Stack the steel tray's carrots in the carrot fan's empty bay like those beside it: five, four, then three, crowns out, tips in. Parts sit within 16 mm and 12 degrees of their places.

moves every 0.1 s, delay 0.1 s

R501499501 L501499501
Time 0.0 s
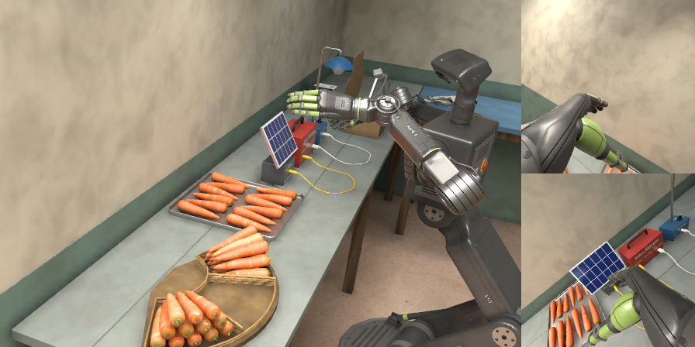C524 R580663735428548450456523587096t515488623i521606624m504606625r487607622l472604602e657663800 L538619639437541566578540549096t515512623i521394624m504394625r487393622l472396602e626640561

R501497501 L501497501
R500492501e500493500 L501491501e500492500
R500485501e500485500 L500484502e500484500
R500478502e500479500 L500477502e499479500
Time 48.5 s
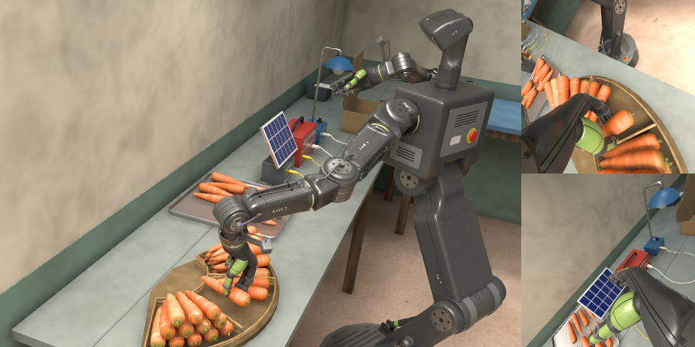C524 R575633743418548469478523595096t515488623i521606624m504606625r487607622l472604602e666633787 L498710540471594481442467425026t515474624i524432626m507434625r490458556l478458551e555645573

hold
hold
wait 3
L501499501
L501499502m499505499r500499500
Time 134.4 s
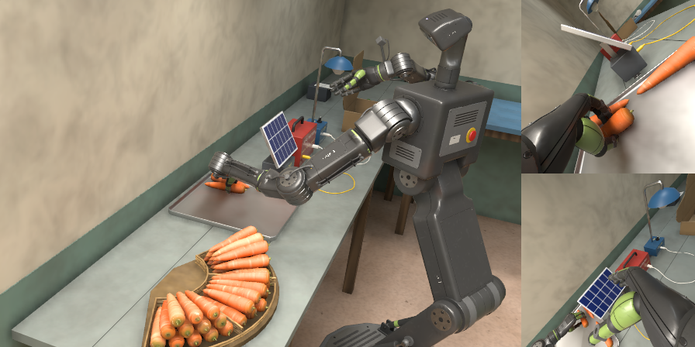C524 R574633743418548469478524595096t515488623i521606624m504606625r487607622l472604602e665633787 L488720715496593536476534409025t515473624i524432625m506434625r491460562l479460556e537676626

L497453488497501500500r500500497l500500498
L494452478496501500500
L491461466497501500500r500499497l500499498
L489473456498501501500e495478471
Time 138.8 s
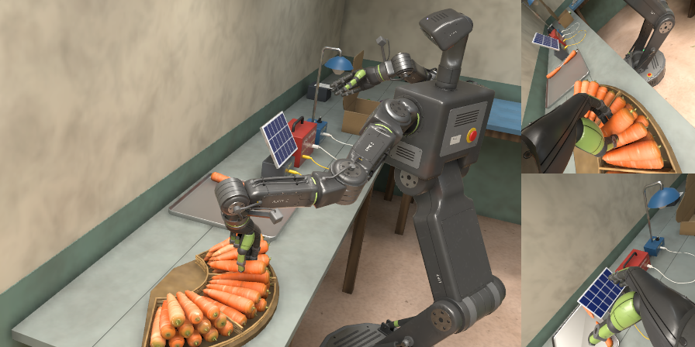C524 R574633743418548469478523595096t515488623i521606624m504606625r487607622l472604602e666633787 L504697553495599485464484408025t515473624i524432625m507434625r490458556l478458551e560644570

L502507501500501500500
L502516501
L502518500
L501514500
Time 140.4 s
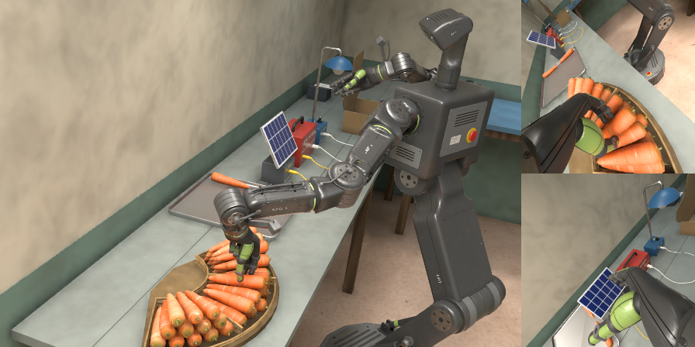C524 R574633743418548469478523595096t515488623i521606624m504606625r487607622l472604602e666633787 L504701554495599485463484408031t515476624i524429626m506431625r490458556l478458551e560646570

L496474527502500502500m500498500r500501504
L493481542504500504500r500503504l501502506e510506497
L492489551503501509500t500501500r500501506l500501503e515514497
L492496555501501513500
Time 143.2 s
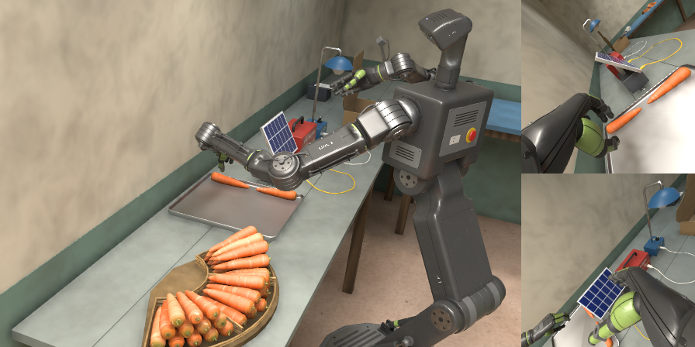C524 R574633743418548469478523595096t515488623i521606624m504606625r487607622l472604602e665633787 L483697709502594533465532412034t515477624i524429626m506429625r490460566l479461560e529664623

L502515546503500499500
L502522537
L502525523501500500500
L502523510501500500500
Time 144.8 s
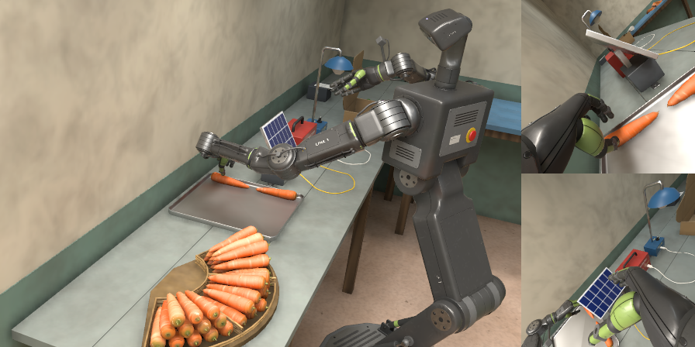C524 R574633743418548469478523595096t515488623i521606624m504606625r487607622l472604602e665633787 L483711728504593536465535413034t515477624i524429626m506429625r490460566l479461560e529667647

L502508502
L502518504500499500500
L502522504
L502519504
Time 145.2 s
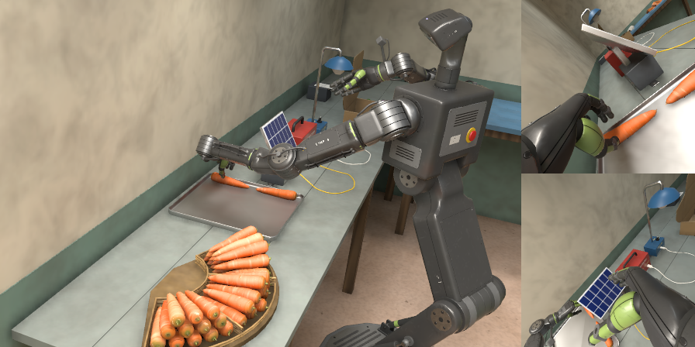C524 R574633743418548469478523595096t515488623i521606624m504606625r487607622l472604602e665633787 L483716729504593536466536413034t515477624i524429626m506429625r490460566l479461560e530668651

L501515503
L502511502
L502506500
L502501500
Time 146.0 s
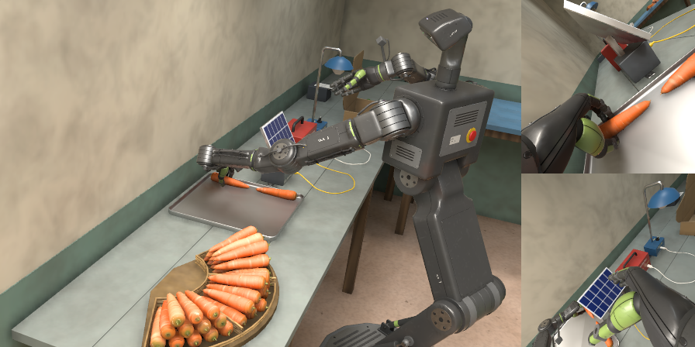C524 R574633743418548469478523595096t515488623i521606624m504606625r487607622l472604602e665633787 L483723731504593536466535413029t515475624i524432626m506431625r490460566l479461560e531666656

Lt500499500i500502500m500501500
Lt501494499i499504499m500503499l500500499
Lt501488497i499506498m500505498r500500497l500500498
L502497499t501485496i499508497m500507497l501500497
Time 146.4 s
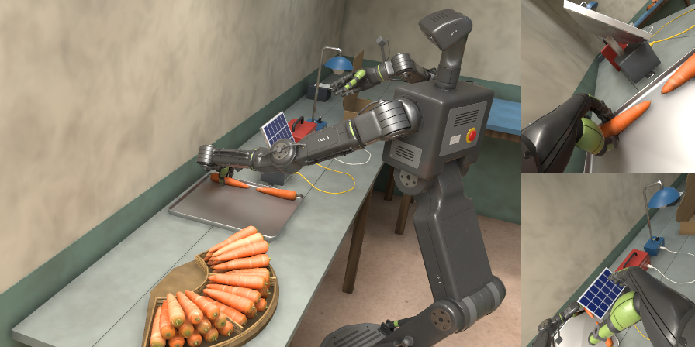C524 R574633743418548469478523595096t515488623i521606624m504606625r487607622l472604602e665633787 L483723731504593536466535413026t515474625i524434626m506432625r490460566l479461559e531667656

L501485499i499507498r500500497
L501471498500499500500t501485496i499508498m499507498r500500497l501500497
L501466495500494498500e496503472
L502468493499489496500r500500497l500500498
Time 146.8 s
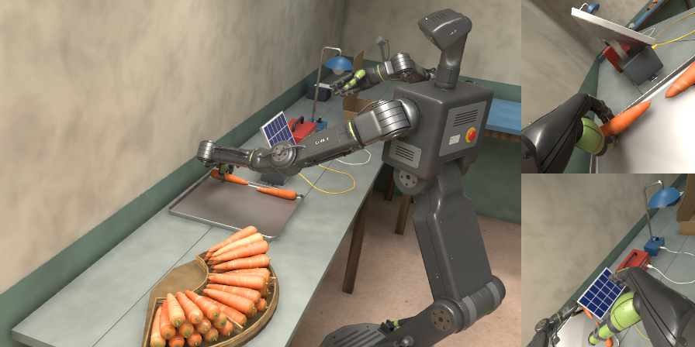C524 R574633743418548469478524595096t515488623i521606624m504606625r487607622l472604602e665633787 L483715730504593536468535412025t515473624i524435625m506433625r491460561l480461556e530668648

L502472491497485496500r500500497l500500498
L501476490497482496500
L501479488497481497500r499499498l500499498
L502480485497481498500
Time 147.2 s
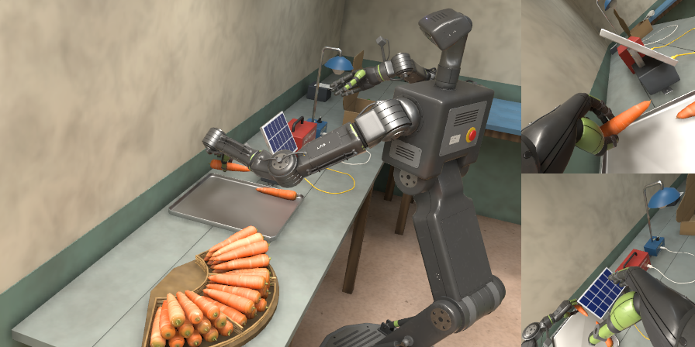C524 R574633743418548469478523595096t515488623i521606624m504606625r487607622l472604602e665633787 L483706727502594533487533407025t515473624i524435625m506433625r491460559l479461554e530669637

L502482481497481498500
L502485479498481499500r500499499l500499499
L501488477498481500500
L501491476498481501500
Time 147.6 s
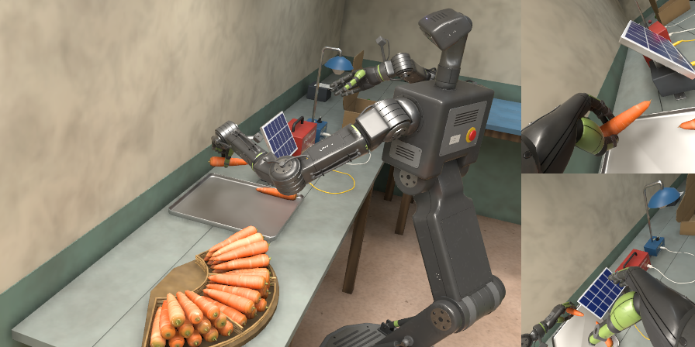C524 R574633743418548469478523595096t515488623i521606624m504606625r487607622l472604602e665633787 L483699718494596529518529406025t515473624i524435625m506433625r490459557l478460552e531666617

L501493474498481502500r500499499l500499499
L502495473498481502500
L502496473499481502500
L502497472500481502500r499498499
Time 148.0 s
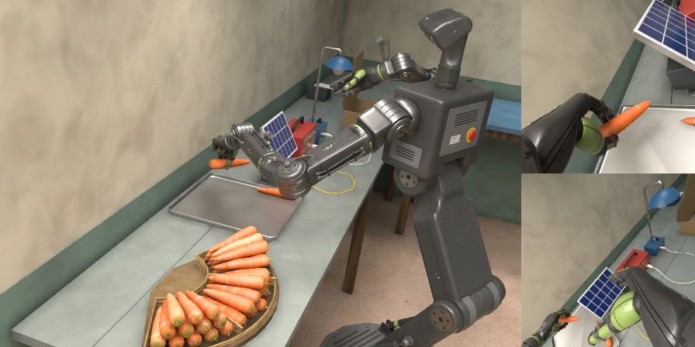C524 R574633743418548469478523595096t515488623i521606624m504606625r487607622l472604602e665633787 L483697706484596523543527414025t515473624i524435625m506433625r490458556l478458551e534661604

L501498471500481502500
L500498470500481502500
L500497469500480502500
L500497467501480502500
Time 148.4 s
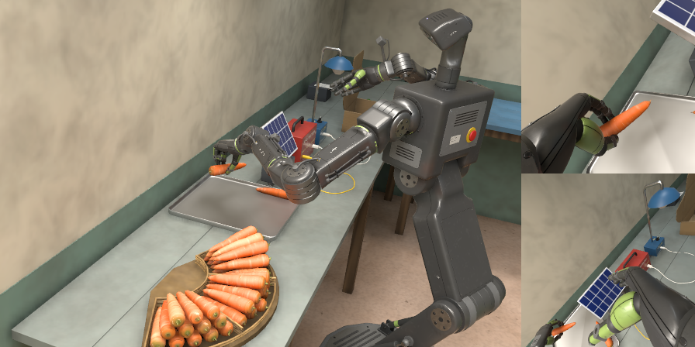C524 R574633743418548469478523595096t515488623i521606624m504606625r487607622l472604602e665633787 L483696695477596518562529427025t515473624i524435625m506433625r490457556l478458551e538661597

L501497466501481502500
L501497464501481501500
L500497463502480500500
L499498461502480499500
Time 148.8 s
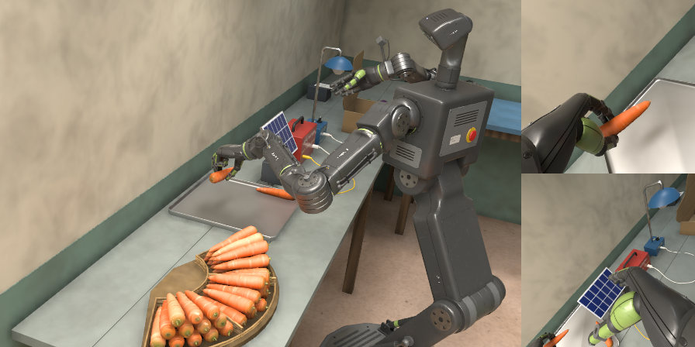C524 R574633743418548469478523595096t515488623i521606624m504606625r487607622l472604602e665633787 L482695678470595512581532451025t515473624i524435625m506433625r489457556l478458551e548665589

L499498460502481498500
L499498459503481497500e520508489
L499498458503481496500e519507490
L500497458503482495500e518506491
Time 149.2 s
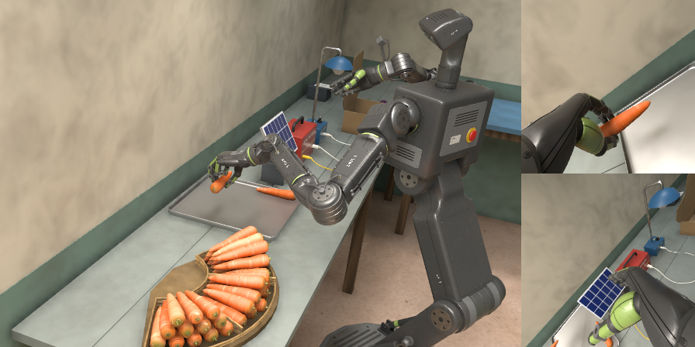C524 R574633743418548469478524595096t515488623i521606624m504606625r487607622l472604602e665633787 L482695660470595508592531478025t515473624i524435625m506433625r489457556l478458551e558669584

L500497458503482494500e517505492
L501498457503482493500
L502498456502483491500
L502497455502483490500
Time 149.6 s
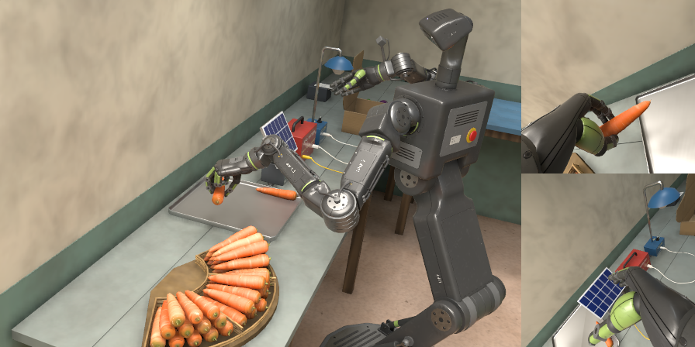C524 R574633743418548469478523595096t515488623i521606624m504606625r487607622l472604602e665633787 L482694642477597506597522504025t515473624i524435625m506433625r489457556l478458551e565671581

L503497455503483490500
L504498455502484490500
L506498455502485490500e507497494
L506497454502485489500e505495493
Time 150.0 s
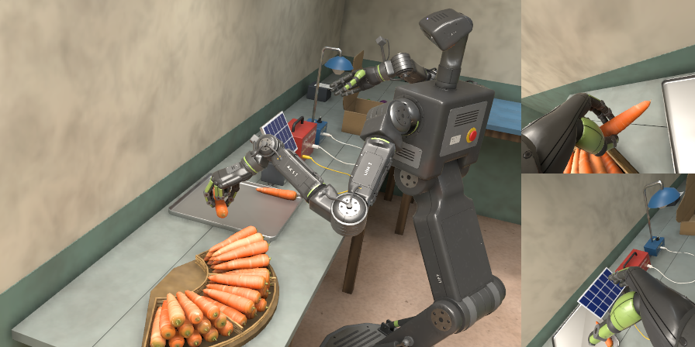C524 R574633743418548469478523595096t515488623i521606624m504606625r487607622l472604602e666633787 L484694625489599506596509526025t515473624i524435625m506433625r489457556l478458551e569672580

L507497453501485488500e504495494
L507497452501485488500e502495496
L508498451500485488500e501494495
L508498449500485488500e500493495
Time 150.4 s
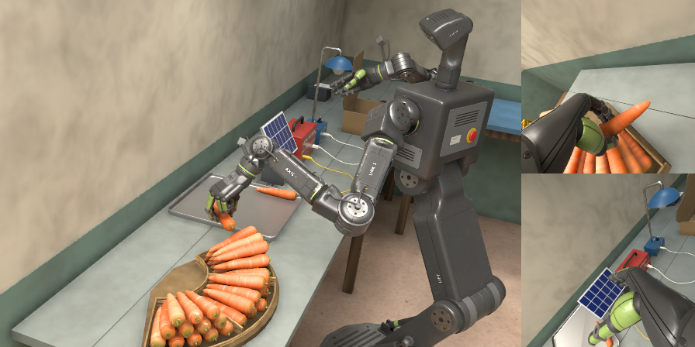C524 R574633743418548469478523595096t515488623i521606624m504606625r487607622l472604602e666633787 L488694602507599510587489549025t515473624i524435625m506433625r489457556l478458551e571669577

L508497448500485488500e498490494
L508497447499485488500
L508498446499486489500
L509498446499487489500
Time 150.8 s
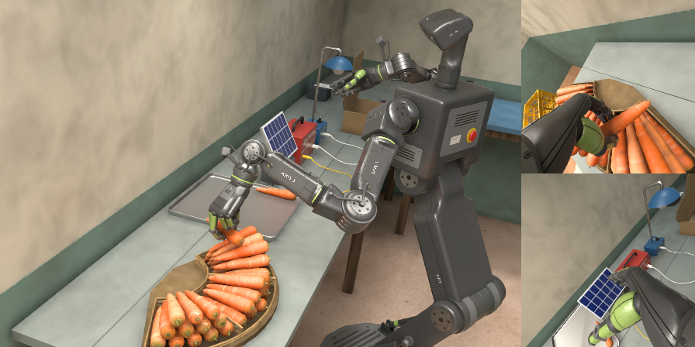C524 R574633743418548469478523595096t515488623i521606624m504606625r487607622l472604602e666633787 L492693582521597513573476564025t515473624i524435625m506433625r489457556l478458551e570666575

L509498445498487490500
L509498446497487491500
L509500450496489493500
L508502456496491494500e494485495
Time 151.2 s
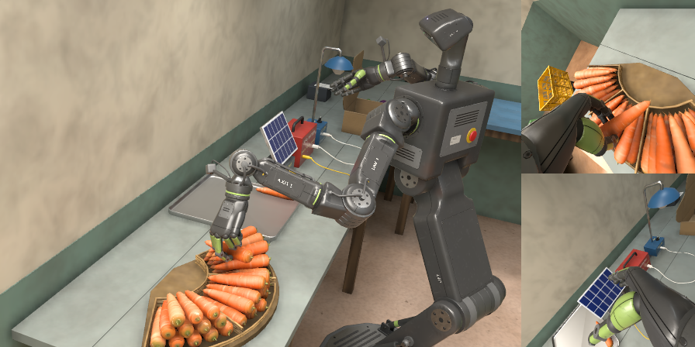C524 R574633743418548469478523595096t515488623i521606624m504606625r487607622l472604602e666633787 L497693556533593518552466578025t515473624i524435625m506433625r489457556l478458551e567659572

L506505466496493496500e495489497
L504507477497494498500e496494499
L502505489498497499500
L501501497
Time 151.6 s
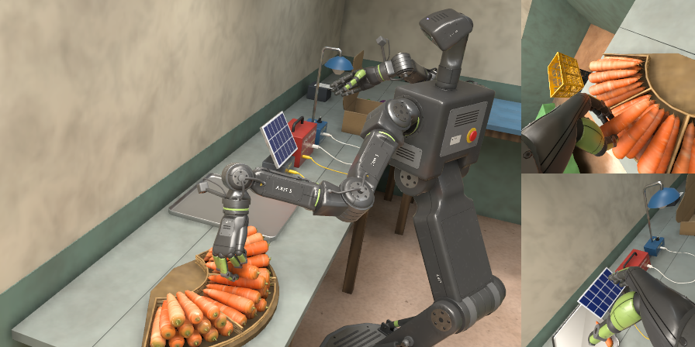C524 R574633743418548469478523595096t515488623i521606624m504606625r487607622l472604602e666633787 L499697543537591519541466584025t515473624i524434625m506433625r489457556l478458551e566656571

hold
hold
hold
hold
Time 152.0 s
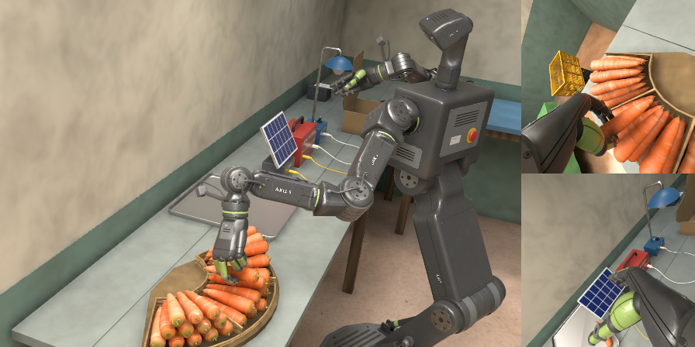C524 R574633743418548469478523595096t515488623i521606624m504606625r487607622l472604602e666633787 L499697543537591518542467585025t515473624i524435625m506433625r489457556l478458551e566656571

L501499501
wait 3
L500508501499500500500
L500516501499500499500
L500518500
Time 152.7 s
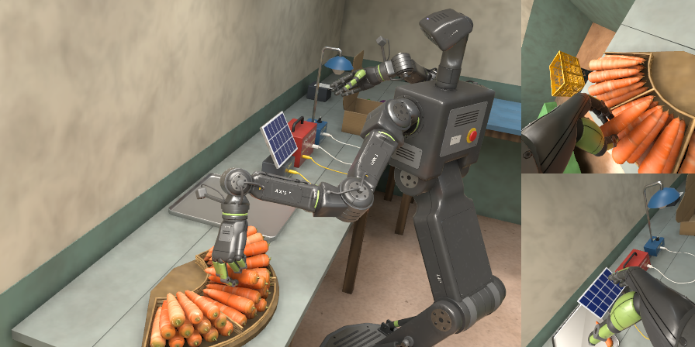C524 R574633743418548469478523595096t515488623i521606624m504606625r487607622l472604602e666633787 L499701543538591517541467585025t515473624i524434625m506433625r489457556l478458551e566657572

L501514500
L502511501
L502508501t501489497i499506498m500506498
L501504500t500496499i500502499m500502499
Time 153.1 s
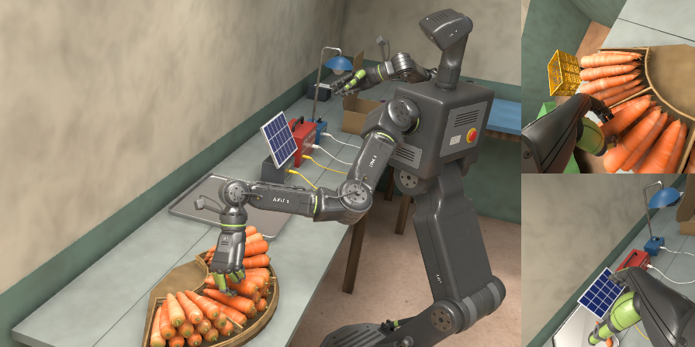C524 R574633743418548469478523595096t515488623i521606624m504606625r487607622l472604602e666633787 L499706543538591517541467585025t515473624i524434625m506433625r489457556l478458551e566659573

Lt500501500i500499500m500499500
Lt500502500i500497500m500497500
L501498501t500502500
hold
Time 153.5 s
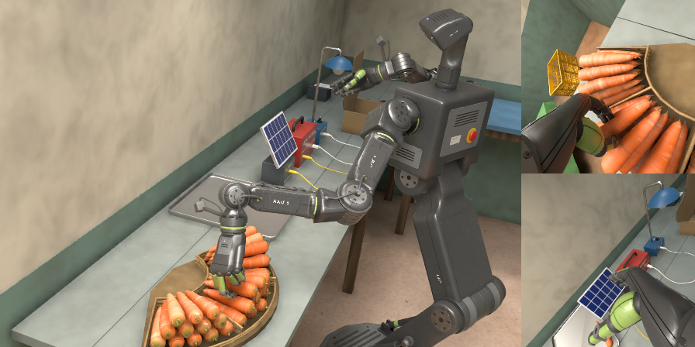C524 R574633743418548469478523595096t515488623i521606624m504606625r487607622l472604602e666633787 L499707543538591517541467585029t515476624i524432625m506430625r489457556l478458551e566659573

L501498500
L500492500m500501500
L499485500i500498500r500501501l500501501
L499478503500501501500i500499500
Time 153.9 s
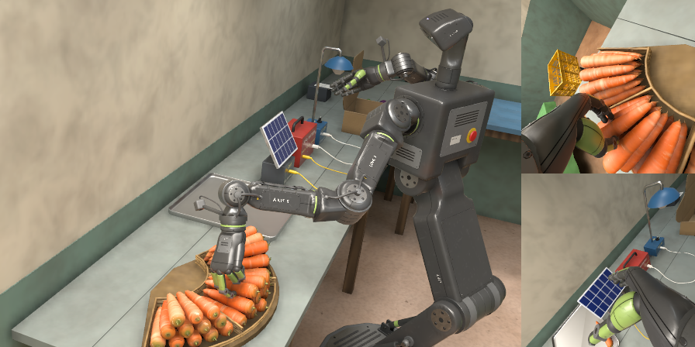C524 R574633743418548469478523595096t515488623i521606624m504606625r487607622l472604602e666633787 L499704543538591517541467585030t515476624i524431625m506430625r490457556l478459551e565658573

L500473509501503502500t500501500i500498500m500498500r500502506l501502505
L501474518503507505500r500501504l501501504
L503479526504512508500r500501507l501502504
L503486531504514511500l501501503e521512497
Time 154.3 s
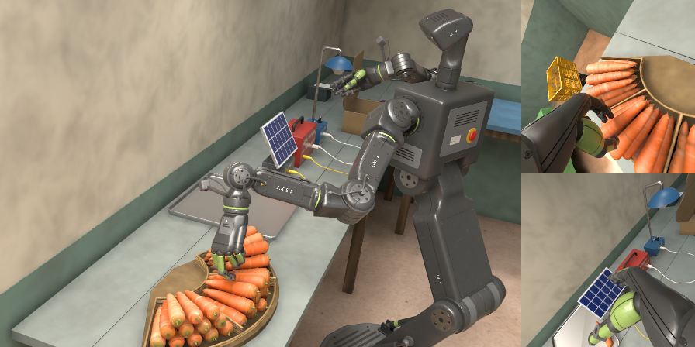C524 R574633743418548469478523595096t515488623i521606624m504606625r487607622l472604602e666633787 L498694550533593516552468579033t514477624i524429625m506429625r490459561l478461556e569659571

L502490533503514512500r500501505
L503493534503514512500r500500502l501500502
L502496534502514512500
L502497533501514512500l500500501
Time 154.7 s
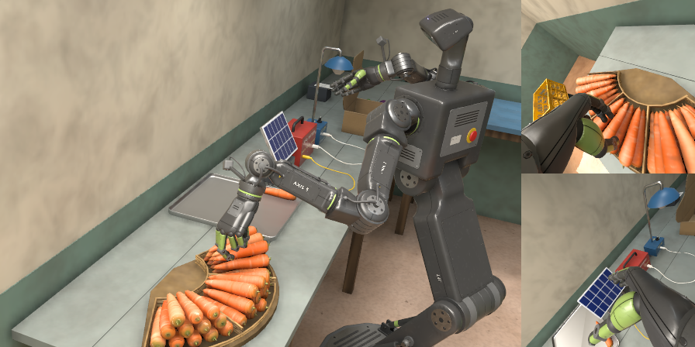C524 R574633743418548469478523595096t515488623i521606624m504606625r487607622l472604602e666633787 L498691564518597513573478565033t514477624i524429625m506428625r490460566l479461559e579666572

L502498533501514513500
L503498534501514513500
L503498534500514512500
L502498534500514511500
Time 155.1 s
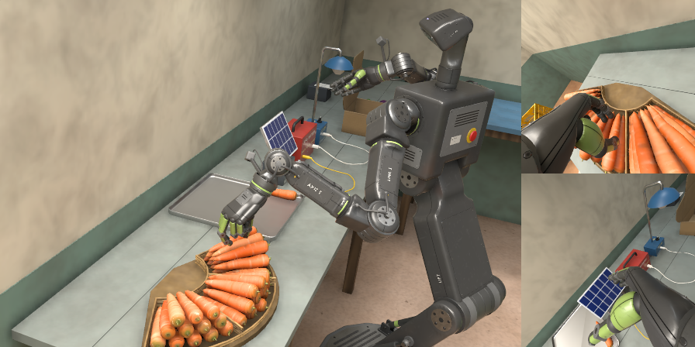C524 R574633743418548469478523595096t515488623i521606624m504606625r487607622l472604602e666633787 L498691578502599510587493548033t514477624i524429625m506428625r490459566l479462559e587673575

L502498534500515511500
L502498535499515511500
L503498536498515511500
L503498536498516510500
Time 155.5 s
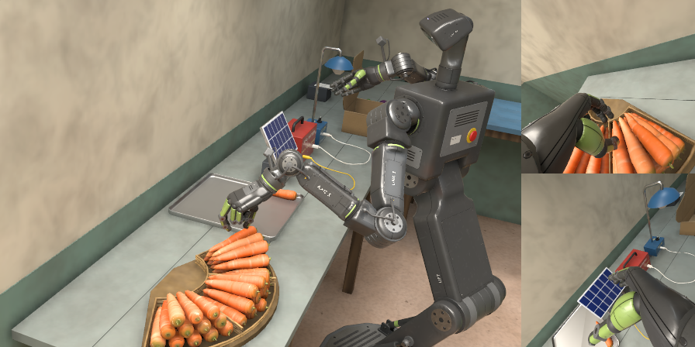C524 R574633743418548469478523595096t515488623i521606624m504606625r487607622l472604602e665633787 L497690593488599509596509528033t514477624i524429625m506428625r490459566l479462559e593679579

L502498537498516510500
L502498538498516509500
L503498539498517508500
L505499539498518506500
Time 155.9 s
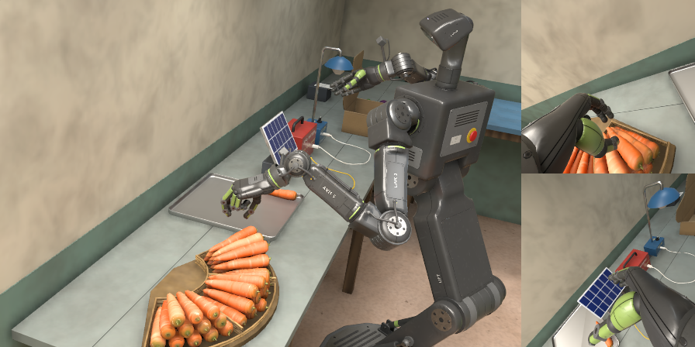C524 R574633743418548469478523595096t515488623i521606624m504606625r487607622l472604602e665633787 L497690610477597509597523503033t514477624i524429625m506428625r490459566l479462559e597681581

L507499540498518505500e501497497
L509499540498518504500
L510499541498519503500
L512499540498519502500
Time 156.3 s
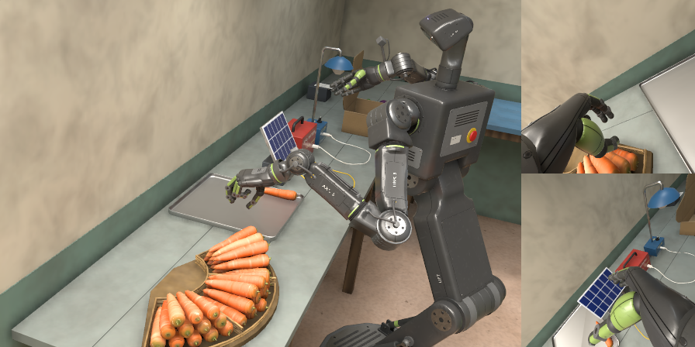C524 R574633743418548469478523595096t515488623i521606624m504606625r487607622l472604602e665633787 L499690625474596512594528480033t514477624i524429625m506428625r490459566l479462559e597680581

L513500540498519501500
L515500539499518501500
L516500538499518500500
L517500538499519499500
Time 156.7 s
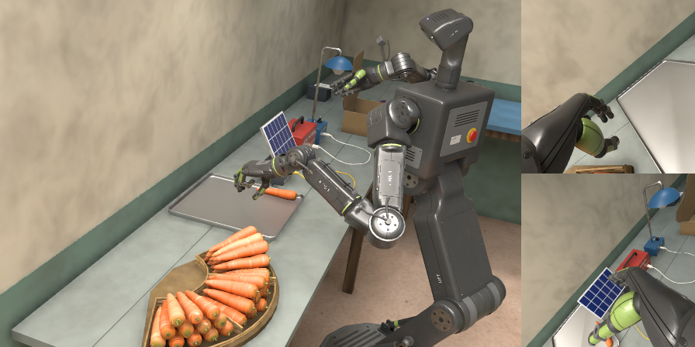C524 R574633743418548469478523595096t515488623i521606624m504606625r487607622l472604602e665633787 L505690642476596516584529454033t514477624i524429625m506428625r490459566l479462559e592679579

L517500538500519499500
L518500537500519498500
L518500537500519498500
L517500537500519499500
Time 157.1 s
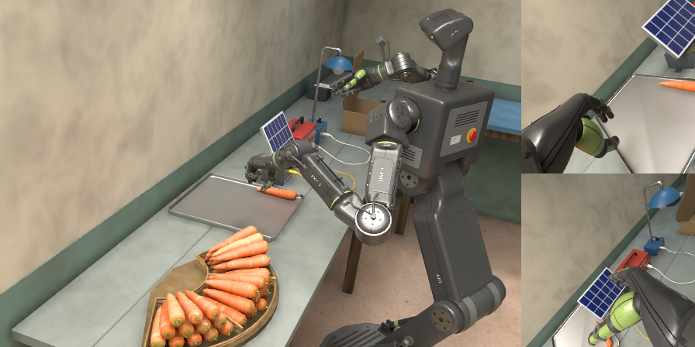C524 R574633743418548469478523595096t515488623i521606624m504606625r487607622l472604602e665633787 L512691661484596521566526429033t514477624i524429625m506428625r490459566l479462559e581675578

L517501536501518500500
L518500537501519500500
L518500537501519500500
L518500538501518501500
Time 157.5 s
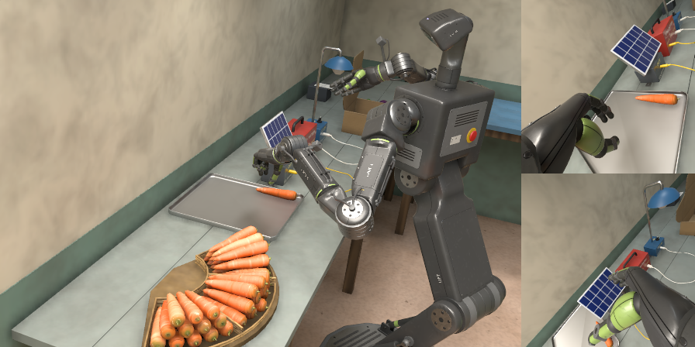C524 R574633743418548469478523595096t515488623i521606624m504606625r487607622l472604602e665633787 L519691675490596525546526416033t514477624i524429625m506428625r490459566l479462559e572673579

L519501538501518502500
L519501537501519504500
L518502537501519505500
L518505536501518505500
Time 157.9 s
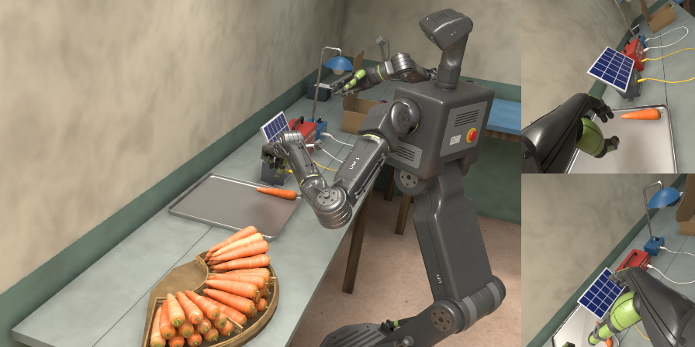C524 R574633743418548469478523595096t515488623i521606624m504606625r487607622l472604602e665633787 L527692694493596528517528406033t514477624i524429625m506428625r490459566l479462559e554669587

L518509535501517506500
L517516532501517507500
L515522527500517508500
L512526520500516508500
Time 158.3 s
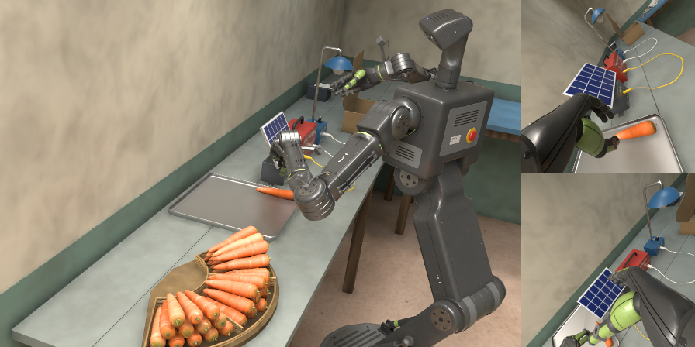C524 R574633743418548469478523595096t515488623i521606624m504606625r487607622l472604602e665633787 L533700707491595529490528405033t514477624i524429625m506428625r490459566l479462559e546671597

L508526512500513507500
L504524505500511506500e502508507
L502518502500508504500
L502509500500504502500
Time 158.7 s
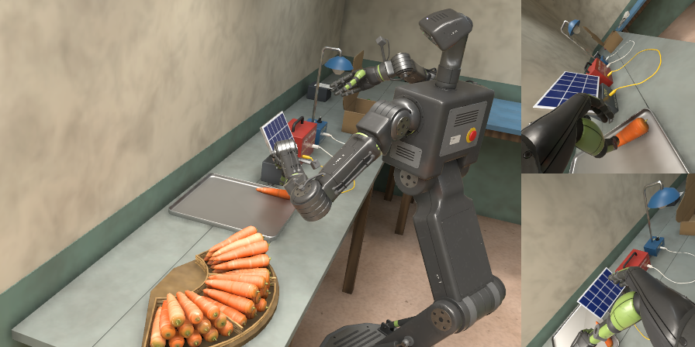C524 R574633743418548469478523595096t515488623i521606624m504606625r487607622l472604602e665633787 L534710711487594530471526408033t514477624i524429625m506428625r490459566l479462559e546675601

L502502500
hold
hold
L501509500500501500500
L501520501500503500500
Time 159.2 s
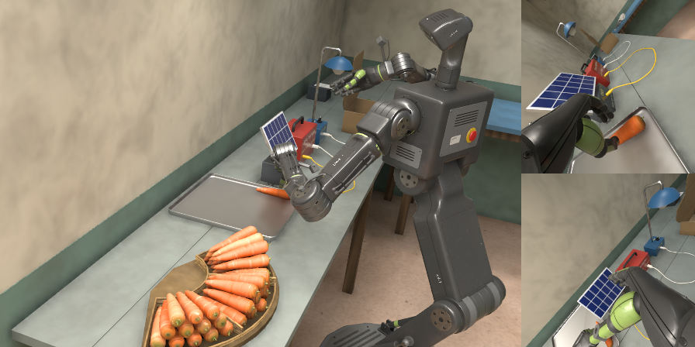C524 R574633743418548469478523595096t515488623i521606624m504606625r487607622l472604602e665633787 L534711711487594530470526408033t514477624i524429625m506428625r490459566l479462559e546675601

L501523502
L501520502
L501516502
L502513501
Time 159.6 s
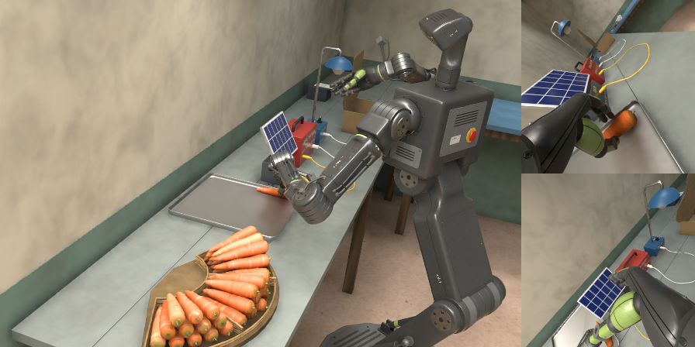C524 R574633743418548469478523595096t515488623i521606624m504606625r487607622l472604602e665633787 L534721712488594531468526409033t514477624i524429625m506428625r490459566l479462559e548678603

L501507501
hold
L501499500500501501500t501501500
Lt501496500i500505500m500505500
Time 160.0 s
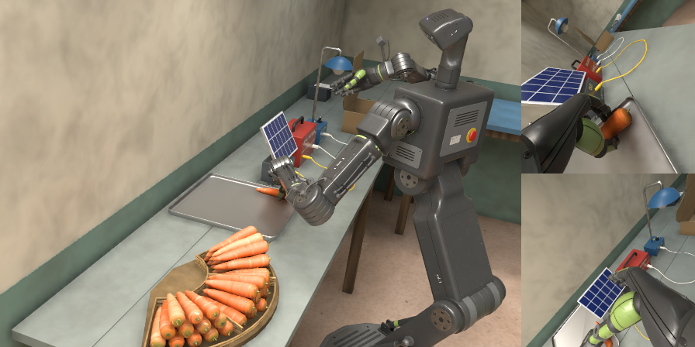C524 R574633743418548469478523595096t515488623i521606624m504606625r487607622l472604602e665633787 L534723712488594531468526409033t514477624i524429625m506428625r490459566l479462559e549679604

hold
Lt500496500i500505500m500505500
L501499499t500501500i499500500m500505500
Lt500499500i499502500m500501500
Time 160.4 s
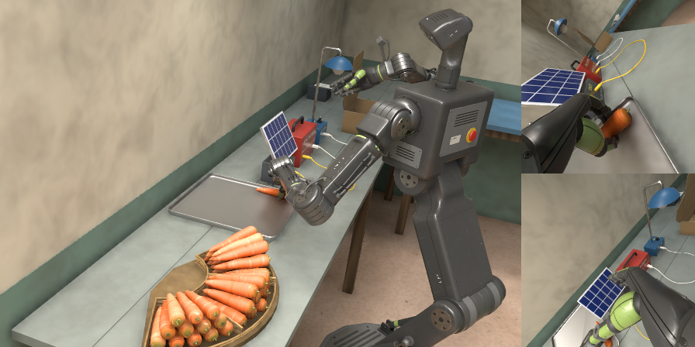C524 R574633743418548469478523595096t515488623i521606624m504606625r487607622l472604602e665633787 L534723712487594531467525409028t515476625i524432626m506433626r490459566l479462559e549679604

Lt501493499i499504499m500502499l500499500
Lt501486497i499507498m500504498r500500497l501499498
Lt502484496i499508498m500506497
L501497500r500500497l501499497
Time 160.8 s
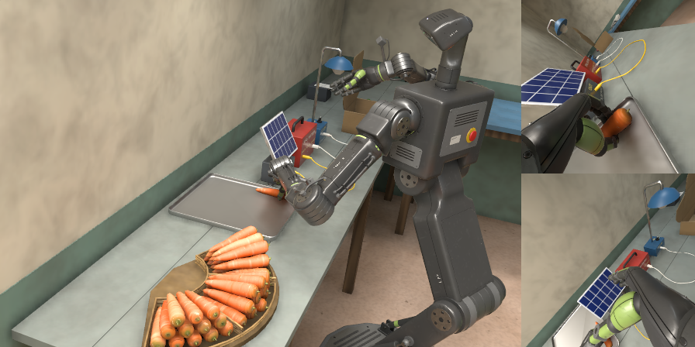C524 R574633743418548469478523595096t515488623i521606624m504606625r487607622l472604602e665633787 L534723712487594531467525409026t515475624i523432625m506434625r490459564l479461558e549679604

L501484500i499509498m500506498r500500497
L499469499t501486496l500500498
L495457494498499500500r500500497l500500498
L491452488497499500500
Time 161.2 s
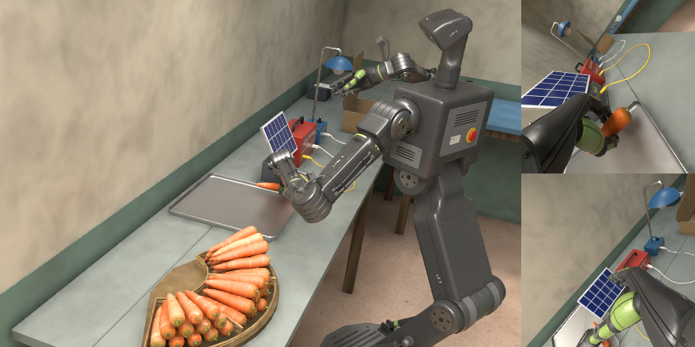C524 R574633743418548469478523595096t515488623i521606624m504606625r487607622l472604602e665633787 L533713711487595530468524409025t515474624i524432626m506434625r490459561l479460555e545674602

L484456478496500501500r500499497l500499498e484468485
L477465468496500501500e489463477
L472477461496500501500r500499497l500499498e494460473
L469487458496500502500e499462473
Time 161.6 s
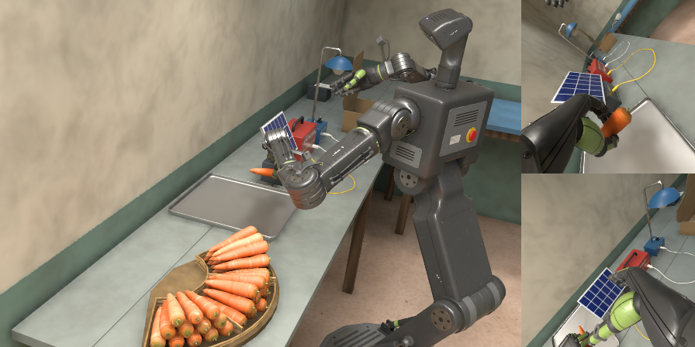C524 R574633743418548469478523595096t515488623i521606624m504606625r487607622l472604602e665633787 L525699701486596525468520407025t515474624i524432626m506434625r490459558l478459553e541663596

L468493457495499502500e505474477
L468496457495499503500t500486497r500499499l500499499
L468497457494499504500
L468497457494499504500
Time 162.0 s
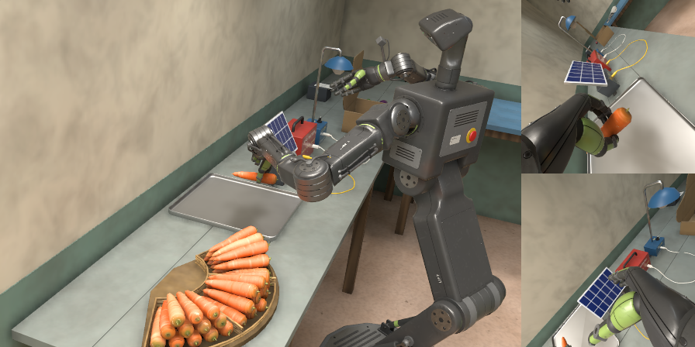C524 R574633743418548469478523595096t515488623i521606624m504606625r487607622l472604602e665633787 L510696679482597518468511406026t515474624i524433626m506434625r490458556l478458551e545652584

L467497456494499504500
L467498456494499504500
L467498455494499505500
L468498455493499505500
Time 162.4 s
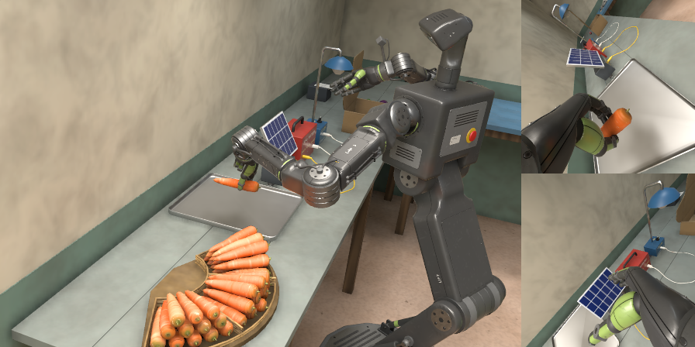C524 R574633743418548469478523595096t515488623i521606624m504606625r487607622l472604602e666633787 L496695660476597510469502405026t514474624i524433626m506434625r490458556l478458551e549654581

L471498454494499505500e504497495
L475498452494499504500
L482498448494499504500
L489498447494499503500
